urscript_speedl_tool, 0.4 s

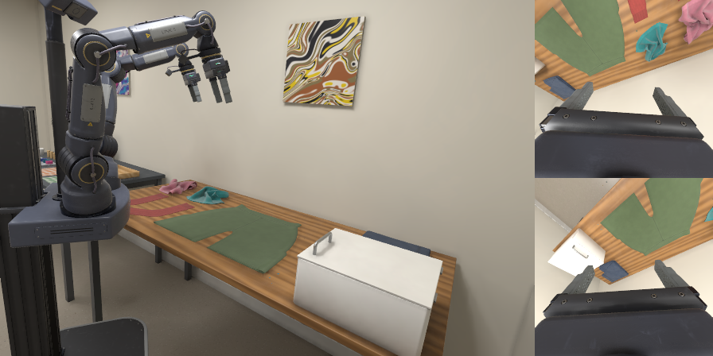R -148 -24 997, 31 94 13, -40 0 92, 110. L -344 -23 1457, 31 94 13, -39 0 92, 110. Base. Camera 550, 2 23 97, 100 -8 0

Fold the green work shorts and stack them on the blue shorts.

speedl(in_tool([0.001, -0.002, 0.000, 0.00, 0.00, 0.00]), a=5) # right
rq_move(0) # right
speedl(in_tool([0.001, -0.002, -0.001, 0.00, 0.00, 0.00]), a=5) # left
rq_move(0) # left
set_base([0.037, 0.142, -0.181])
